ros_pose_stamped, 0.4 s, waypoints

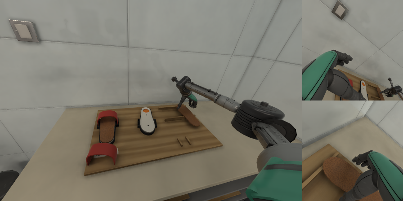R 576 -609 885, 12 -1 -99, -7 -100 0, 96, tips 15 -8 124, 21 102 125, 4 102 126, -13 103 121, -28 99 105. L 566 156 1194, -2 -97 -23, -100 2 3, 96, tips 15 12 123, 21 -106 124, 4 -106 125, -13 -107 122, -28 -104 102. Head -31 21. Camera 159 -48 1276, 72 -49 -49, -51 -85 9
right_pose: {position: {x: 0.5755, y: -0.6094, z: 0.8852}, orientation: {x: 0.997, y: -0.036, z: 0.062, w: 0.001}}
right_gripper: {position: 0.0956}
right_thumb: {thumb_x: 0.0147, thumb_y: -0.0085, thumb_z: 0.1241}
right_index: {index_x: 0.0208, index_y: 0.1021, index_z: 0.1254}
right_middle: {middle_x: 0.0044, middle_y: 0.1021, middle_z: 0.1258}
right_ring: {ring_x: -0.0128, ring_y: 0.1032, ring_z: 0.1212}
right_little: {little_x: -0.0277, little_y: 0.0987, little_z: 0.1053}
left_pose: {position: {x: 0.5657, y: 0.1555, z: 1.1939}, orientation: {x: 0.558, y: -0.552, z: 0.425, w: 0.451}}
left_gripper: {position: 0.0960}
left_thumb: {thumb_x: 0.0151, thumb_y: 0.0120, thumb_z: 0.1231}
left_index: {index_x: 0.0211, index_y: -0.1056, index_z: 0.1242}
left_middle: {middle_x: 0.0040, middle_y: -0.1062, middle_z: 0.1253}
left_ring: {ring_x: -0.0126, ring_y: -0.1069, ring_z: 0.1215}
left_little: {little_x: -0.0281, little_y: -0.1044, little_z: 0.1022}
head: {pan: -0.547, tilt: 0.368}

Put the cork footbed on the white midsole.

right_pose: {position: {x: 0.5744, y: -0.6234, z: 0.8758}, orientation: {x: 0.987, y: -0.149, z: 0.065, w: 0.011}}
right_thumb: {thumb_x: 0.0148, thumb_y: -0.0081, thumb_z: 0.1244}
right_index: {index_x: 0.0209, index_y: 0.1029, index_z: 0.1252}
right_middle: {middle_x: 0.0040, middle_y: 0.1025, middle_z: 0.1262}
right_ring: {ring_x: -0.0127, ring_y: 0.1024, ring_z: 0.1216}
right_little: {little_x: -0.0284, little_y: 0.1019, little_z: 0.1032}
left_pose: {position: {x: 0.5658, y: 0.1556, z: 1.1937}, orientation: {x: 0.558, y: -0.552, z: 0.425, w: 0.451}}
